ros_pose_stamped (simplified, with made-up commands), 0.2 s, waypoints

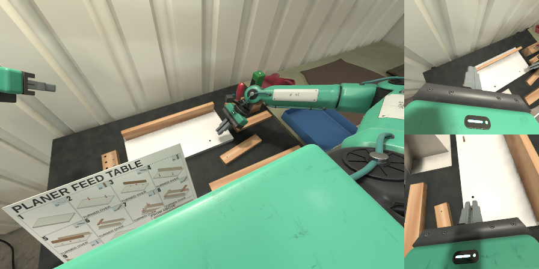R 471 -284 77, 1 68 -74, 100 -2 0, 6. L 608 191 376, 56 -39 -73, -58 -81 -2, 0. Base. Head -25 55. Camera 120 -32 649, 52 -25 -82, -43 -91 0
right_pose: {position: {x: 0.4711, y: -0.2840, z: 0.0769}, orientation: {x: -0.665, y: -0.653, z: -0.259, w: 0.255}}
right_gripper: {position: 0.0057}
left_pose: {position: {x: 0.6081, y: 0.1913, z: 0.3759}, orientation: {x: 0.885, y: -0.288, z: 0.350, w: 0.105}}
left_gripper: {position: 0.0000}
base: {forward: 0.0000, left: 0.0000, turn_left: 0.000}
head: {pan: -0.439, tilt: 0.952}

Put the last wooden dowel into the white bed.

right_pose: {position: {x: 0.4724, y: -0.2626, z: 0.0729}, orientation: {x: -0.663, y: -0.652, z: -0.263, w: 0.257}}
right_gripper: {position: 0.0000}
left_pose: {position: {x: 0.6082, y: 0.1913, z: 0.3758}, orientation: {x: 0.885, y: -0.288, z: 0.350, w: 0.106}}
base: {forward: -0.0001, left: 0.0001, turn_left: 0.000}
